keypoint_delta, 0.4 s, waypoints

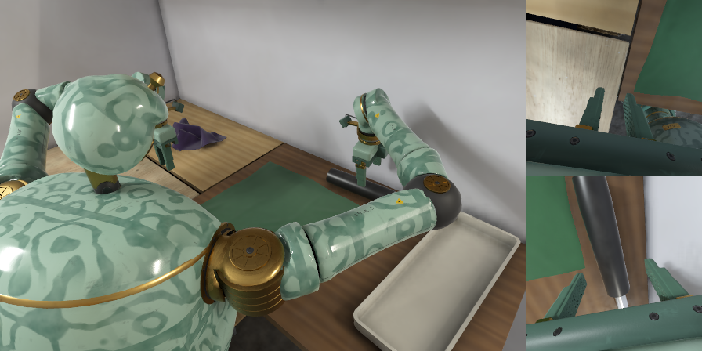R 262 538 732, 13 98 15, 63 -20 75, 82. L -297 488 749, 0 100 1, 69 1 -72, 28. Base. Camera 631, -3 59 81, 100 6 0

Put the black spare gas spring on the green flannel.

R497549502513497511493503487 L500500500
